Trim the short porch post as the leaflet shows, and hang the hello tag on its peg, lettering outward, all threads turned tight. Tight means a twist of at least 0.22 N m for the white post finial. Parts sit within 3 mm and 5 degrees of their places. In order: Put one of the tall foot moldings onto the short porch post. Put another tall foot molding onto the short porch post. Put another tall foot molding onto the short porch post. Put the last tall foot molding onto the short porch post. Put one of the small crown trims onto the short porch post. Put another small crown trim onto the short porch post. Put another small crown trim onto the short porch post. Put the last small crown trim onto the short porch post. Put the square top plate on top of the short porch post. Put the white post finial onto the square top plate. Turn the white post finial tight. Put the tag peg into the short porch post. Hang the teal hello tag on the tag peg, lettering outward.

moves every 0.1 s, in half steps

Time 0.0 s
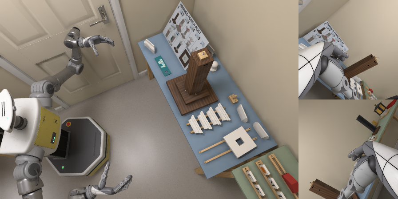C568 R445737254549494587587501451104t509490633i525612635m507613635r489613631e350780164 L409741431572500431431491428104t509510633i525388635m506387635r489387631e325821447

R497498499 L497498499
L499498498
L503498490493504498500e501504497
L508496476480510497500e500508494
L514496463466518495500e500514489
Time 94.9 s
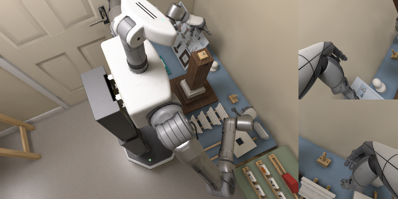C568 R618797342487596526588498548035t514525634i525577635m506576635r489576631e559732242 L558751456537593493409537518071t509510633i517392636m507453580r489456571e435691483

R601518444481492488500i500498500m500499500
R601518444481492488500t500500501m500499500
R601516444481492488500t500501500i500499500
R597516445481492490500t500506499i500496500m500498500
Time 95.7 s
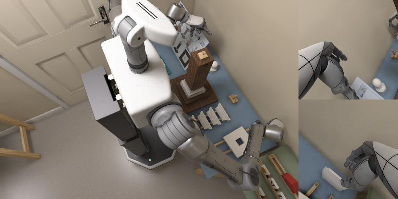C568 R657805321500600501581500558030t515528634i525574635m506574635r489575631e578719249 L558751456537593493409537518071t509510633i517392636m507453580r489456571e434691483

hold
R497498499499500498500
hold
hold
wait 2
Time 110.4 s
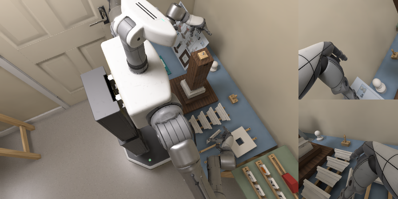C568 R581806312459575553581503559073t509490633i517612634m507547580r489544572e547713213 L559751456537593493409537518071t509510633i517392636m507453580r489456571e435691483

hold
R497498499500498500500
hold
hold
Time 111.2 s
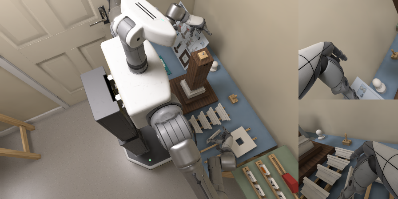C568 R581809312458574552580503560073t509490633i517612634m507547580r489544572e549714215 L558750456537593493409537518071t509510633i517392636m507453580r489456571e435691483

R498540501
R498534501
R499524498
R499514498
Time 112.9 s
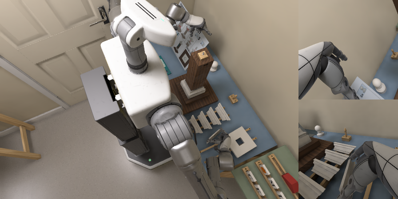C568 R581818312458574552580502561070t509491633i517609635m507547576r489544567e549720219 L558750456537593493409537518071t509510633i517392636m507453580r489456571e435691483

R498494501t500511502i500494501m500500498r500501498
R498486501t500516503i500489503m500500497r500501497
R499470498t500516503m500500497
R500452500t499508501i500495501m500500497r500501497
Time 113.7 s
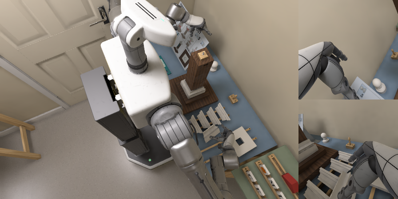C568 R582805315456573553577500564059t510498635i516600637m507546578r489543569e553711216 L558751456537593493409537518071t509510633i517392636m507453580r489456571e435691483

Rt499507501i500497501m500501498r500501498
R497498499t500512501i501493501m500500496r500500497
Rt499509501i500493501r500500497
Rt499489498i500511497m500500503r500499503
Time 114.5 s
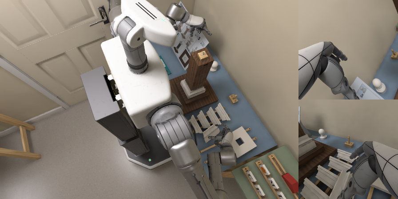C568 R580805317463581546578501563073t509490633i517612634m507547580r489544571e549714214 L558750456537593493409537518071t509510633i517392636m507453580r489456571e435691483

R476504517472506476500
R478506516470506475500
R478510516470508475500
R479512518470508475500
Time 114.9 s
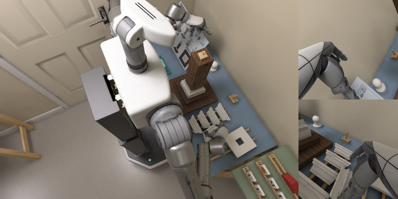C568 R576808319480594528581500559073t509490633i517612634m507547580r489544572e535724216 L558750456537593493409537518071t509510633i517392636m507453580r489456571e435691483

R479514518470508475500
R479516518470506477500e463552539
R482514515475506479500e473542538
R485510512481504483500e479532531
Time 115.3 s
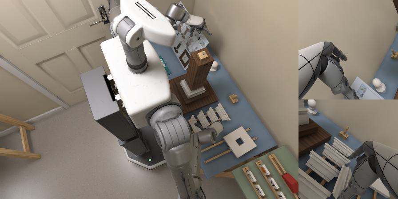C568 R573811322496599509584498555073t509490633i517612634m507547580r489544572e526735223 L558750456537593493409537517071t509510633i517392636m507453580r489456571e435691483

R489506506488502491500e486520520
hold
hold
hold
hold
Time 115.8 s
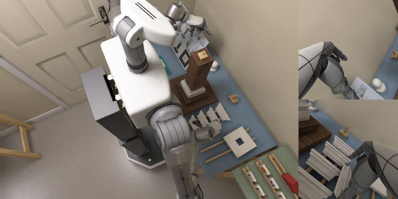C568 R573811322498600506584499554073t509490633i517612634m507547580r489544572e524737226 L558751456537593493409537518071t509510633i517392636m507453580r489456571e435691483

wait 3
R500506500
R500516500
R500524500501500502500
R500530500
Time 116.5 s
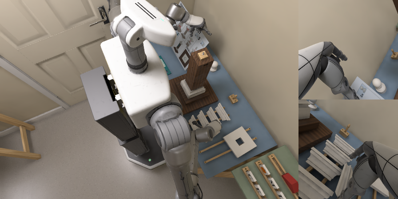C568 R573814323498600506584499554073t509490633i517612634m507547580r489544572e524738227 L558751456537593493409537517071t509510633i517392636m507453580r489456571e435691483

R501530497
R499528498
R497520499
R497512499
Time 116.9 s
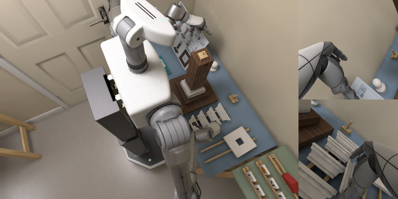C568 R573821323497600506584499554073t509490633i517612634m507547580r489544572e522740229 L558751456537593493409537518071t509510633i517392636m507453580r489456571e435691483

R499506498
hold
hold
R499498498
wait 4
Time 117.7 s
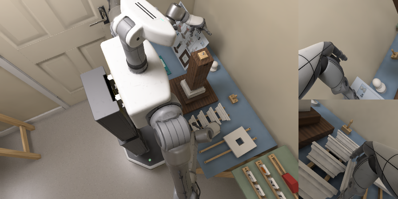C568 R573821323497600506584499554073t509490633i517612634m507547580r489544572e522741230 L558751456537593493409537518071t509510633i517392636m507453580r489456571e435691483

Rt501506501i500493501
Ri499493502
Rt500507502i499492502m500500498r500500498
Rt500506502m500500496r500500497
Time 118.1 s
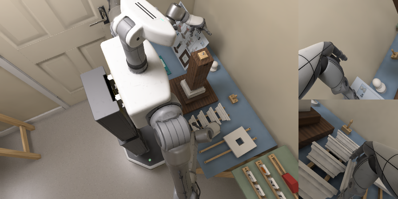C568 R573821323497600506584499554070t509492633i516609635m507547580r489544571e522741230 L558751456537593493409537517071t509510633i517392636m507453580r489456571e435691483

Rt500506501i500494501r500500497
Rt500507501m500500497r500500497
hold
Rt500506501m500500498r500501498
Rt500506502
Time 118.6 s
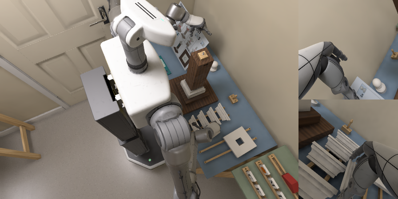C568 R573821323497600506584499554069t509492633i516608635m507547575r489544567e522741230 L558751456537593493409537518071t509510633i517392636m507453580r489456571e435691483

R501498497503500501500t500509502i501492502
R502496495508500504500t500514503i501487503m500500498r500500498
R507494489514500508500t499516502i500485503m500500497r500501497
R509492484517500513500t500516502m500500497
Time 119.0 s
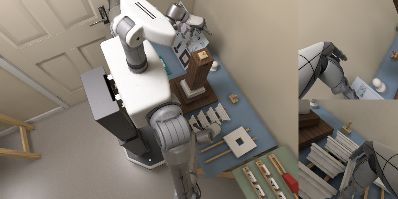C568 R573821322494599511584499554068t509493634i517608635m507547572r489545564e523739228 L558751456537593493409537517071t509510633i517392636m507453580r489456571e435691483

R512490481523500517500t500515502m500500497r500501497
R513490478526500518500t499515502m500501497r500501497
R514492476526500518500t499515502
R513494476526500518500t499515502
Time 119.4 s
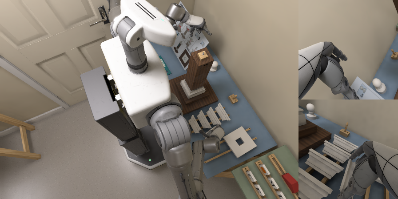C568 R576819319482594528584500554069t509493634i517608635m507548569r489546561e528733221 L558750456537593493409537518071t509510633i517392636m507453580r489456571e435691483

R513496478526500518500t499515502m500501499
R513498478526500518500t499515502
R515498477526500518500t499515502
R515500477523500517500t499516502
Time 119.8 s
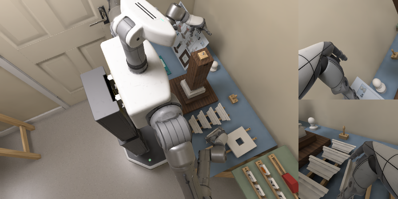C568 R578818315470584545584501555069t509493633i517608635m507549568r489546560e535726218 L558750456537593493409537518071t509510633i517392636m507453580r489456571e435691483

R514502480523500515500t499515502
R511502483517500513500t499516502
R506500487512500510500t499516502
R502500493t499516502
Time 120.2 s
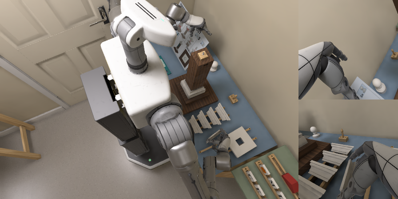C568 R580818312462574555584502555069t509493633i517608635m507549568r489546560e542723218 L558750456537593493409537518071t509510633i517392636m507453580r489456571e435691483

Rt499515502
Rt499515502
Rt499516502
Rt499516502
Rt499516502
R500492500t499516502
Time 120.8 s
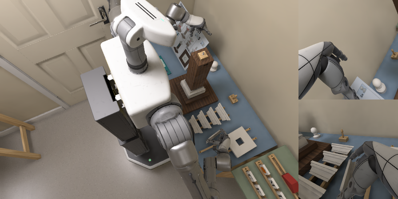C568 R580818312462574556584502555069t509493633i517608635m507549568r489546560e542723218 L558750456537593493409537518071t509510633i517392636m507453580r489456571e435691483

R500482500t499516502
R498466501t499516502
R498448501502498499500t499516502
R502434512506490500500t499516502
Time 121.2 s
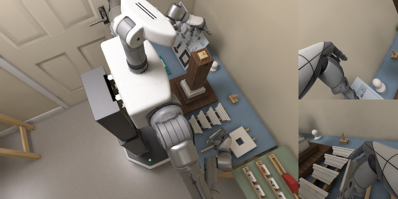C568 R581811312462574556583502555069t509493633i517608635m507549568r489546560e543719215 L558750456537593493409537518071t509510633i517392636m507453580r489456571e435691483

R507426530511482500500t498516502
R516426554515470501500t498516502
R520432578517460500500t498516502i501486502
R524442594513454500500t498516502e633458583
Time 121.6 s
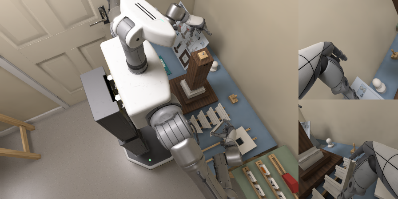C568 R583796323451568554571495570069t509493633i517608635m507549568r489546560e561708219 L558750456537593493409537517071t509510633i517392636m507453580r489456571e435691483

R522450605508452499500t498516502
R519456615504450499500t498516502
R514462620501450497500t498516502
R509466624499450496500t498516502
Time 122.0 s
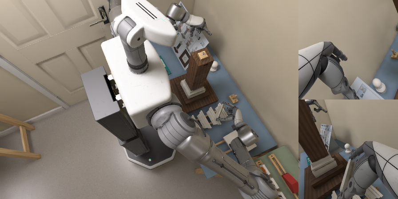C568 R586788346436567537543491590069t509493633i518607635m507549568r489546560e586702244 L558750456537593493409537518071t509510633i517392636m507453580r489456571e435691483

R504472626497450497500t498516502
R496476627494450496500t498516502
R486480629492452495500t498516502
R474482627492454495500t498516502
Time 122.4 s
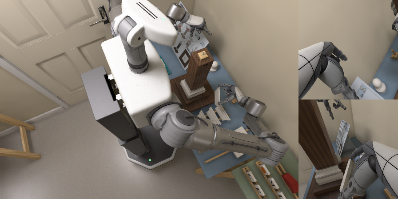C568 R586784369429569513512493599069t509493633i518607635m507549568r489546560e599696280 L559751456537593493409537518071t509510633i517392636m507453580r489456571e434691483

R463486625493456494500t498516502
R448490615493458492500t499516502
R439494606493462492500t499516502
R442504579495470493500t499516502
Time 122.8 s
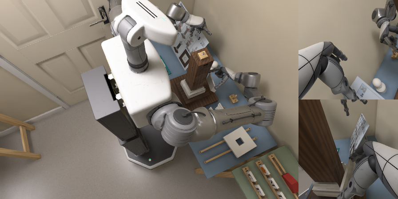C568 R576782396432572484477500597069t509493633i518607635m507549568r489546560e595696316 L558751457537593493409537517071t509510633i517392636m507453580r489456571e434691483

R448518551498478494500t499516503
R459532521499488496500t499516503i499486503
R468544499t499516502
R477542489t499515502
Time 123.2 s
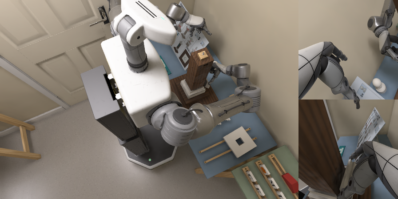C568 R567789403436573475466502594069t509494634i517608635m507549568r489546560e588701327 L558751456537593493409537517071t509510633i517392636m507453580r489456571e434691483

R483534489t499515502
R489520493t499515502
Rt499515502
Rt499515502
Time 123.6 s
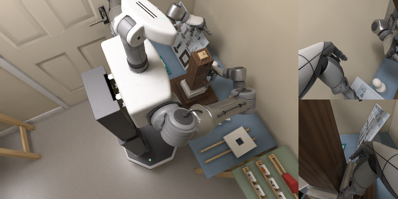C568 R564794402436573476466502594069t509494634i517608635m507549568r489546560e586705327 L558751456537593493409537517071t509510633i517392636m507453580r489456571e434691483

Rt498515502
Rt498515502
Rt498515502
Rt498515502
R497496497t498515502
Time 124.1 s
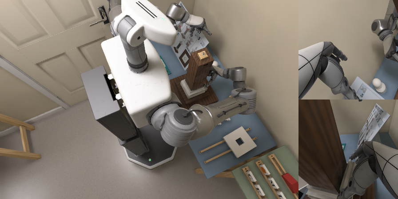C568 R565794402436573476467502594069t509494634i517608635m507549568r489546560e586705327 L558751456537593493409537517071t509510633i517392636m507453580r489456571e434691483

Rt498515502
Rt498515502
Rt498515502
Rt498515502
Rt498515502
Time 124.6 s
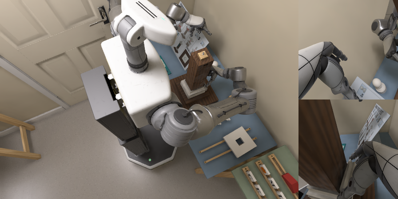C568 R564794402436573476467502594069t509494634i517608635m507549568r489546560e586705327 L558751456537593493409537517071t509510633i517392636m507453580r489456571e434691483

R496500495502500499500t498515502
R494500496t498515502
R493502494t498515502i501485503
R492502495t498515502
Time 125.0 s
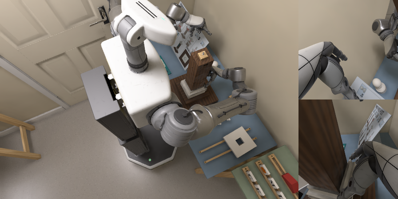C568 R564794401436573476466502594069t509494634i517608635m507549568r489546560e586705326 L558751456537593493409537517071t509510633i517392636m507453580r489456571e434691483

R492504495t498515502
R492504496t498515502
R494506496t498515502i499485502
R496506495t498515502
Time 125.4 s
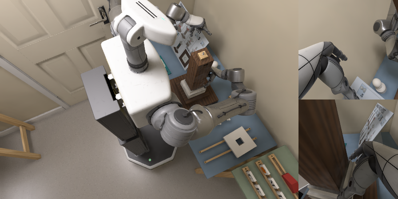C568 R562796401436573476467502594069t509493634i518608636m507549568r489546560e586706326 L558751456537593493409537517071t509510633i517392636m507453580r489456571e434691483

R497508497t498515502
R499508496t498516502
R499508496t498516502
R499508496t498516502
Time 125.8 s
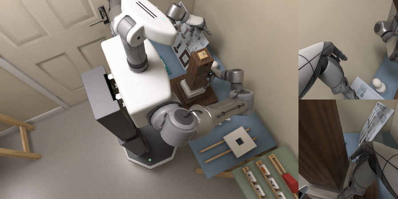C568 R562798401436573476466502594069t509493634i517608635m507549568r489546560e584708326 L558751456537593493409537517071t509510633i517392636m507453580r489456571e434691483

R499506496t498515502
R499504496t498515502
Rt498515502
Rt498515502
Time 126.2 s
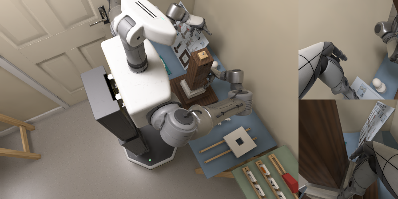C568 R562799401436573476467501594069t509494634i517608635m507549568r489546560e583709327 L558751456537593493409537517071t509510633i517392636m507453580r489456571e434691483

Rt498515502
Rt498515502
R499498496t498515502
Rt498515502
Rt498515502
Rt498515502
R499498496t498515502
Rt498515502
Rt498515502
Rt498515502
Rt498513502i500488503
Rt499505501i500495501
Rt500499500i500499500
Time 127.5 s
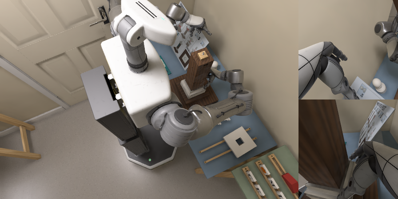C568 R562799401436573476467502594069t509494634i517609635m507549568r489546560e584709327 L558751456537593493409537517071t509510633i517392636m507453580r489456571e434691483

Ri500499500
Rt500499500i500501500
hold
Rt500498500i500501500
Ri500502500
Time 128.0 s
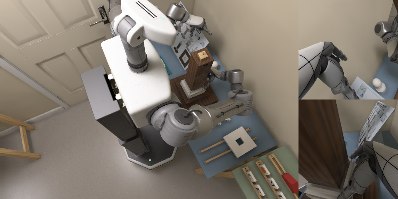C568 R562799401436573476467502594073t509491633i517611635m507549568r489546560e583709327 L558751456537593493409537517071t509510633i517392636m507453580r489456571e434691483

hold
hold
hold
R502494499
R507488502
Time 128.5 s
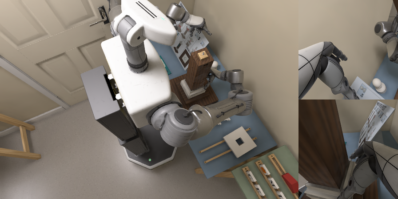C568 R563799401436573476467502594074t509490633i517611635m507549568r489546560e583709327 L558751456537593493409537517071t509510633i517392636m507453580r489456571e434691483

R514476503
R519464506m500499505r500498505
R524452508i499502499m500498508r500497507
R527446509m500498508r500497507
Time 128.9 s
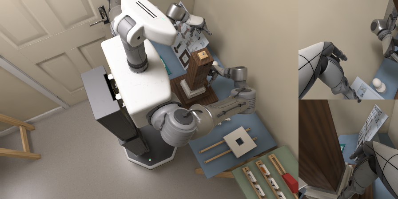C568 R567792403436573476466502594073t509490633i517611635m507548572r489544565e586704327 L558751456537593493409537517071t509510633i517392636m507453580r489456571e434691483

R524452506m500500506r500499505
R517462505m500500504r500500504
R509478501i500503499m500500503
hold
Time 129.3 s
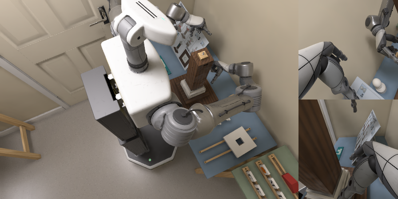C568 R571784405436573476467502594072t509490633i516609635m507547579r489543571e589699328 L558751456537593493409537517071t509510633i517392636m507453580r489456571e434691483

hold
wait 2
Rm500500501
Ri502502500m499500509r500499503
Ri505502500m499506529r499499520
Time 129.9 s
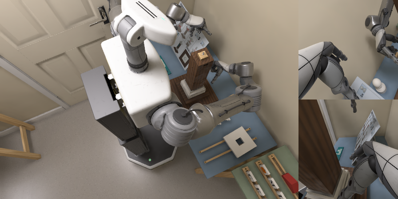C568 R571784404436573476466502594072t509490633i517611635m507546583r489543572e589699328 L558751456537593493409537517071t509510633i517392636m507453580r489456571e434691483

Ri507502500m499533548r498522550
Ri503501500m502556542r498551555
Ri500497501m503557524r500563536
Rm499529505r501548509
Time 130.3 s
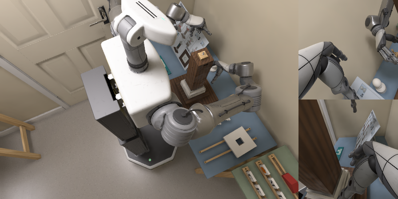C568 R571784404436573476466502594099t509490633i523613635m507598635r487589633e589699328 L558751456537593493409537517071t509510633i517392636m507453580r489456571e434691483

Rm499515500
Rr501509498
hold
R502502489504504499500t501505501i500499500m500495500r500498500
